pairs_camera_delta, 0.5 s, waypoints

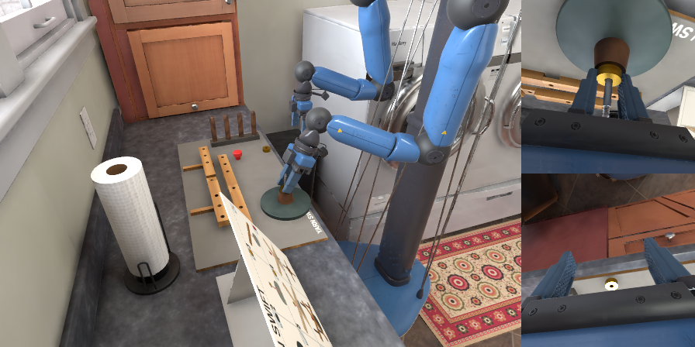R 156 -180 1288, 0 83 56, 26 54 -80, 94. L 75 37 1002, -40 84 37, 36 51 -78, 31. Base. Camera 683, -4 -82 -56

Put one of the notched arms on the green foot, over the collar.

R: position x=-3 y=+1 z=-1 rotation rx=+0.0 ry=-0.6 rz=-0.4 | L: position x=+0 y=-3 z=-2 rotation rx=+0.1 ry=-0.1 rz=+0.1 grip=+14 | base forward=+0 left=+0 turn_left=+0.0
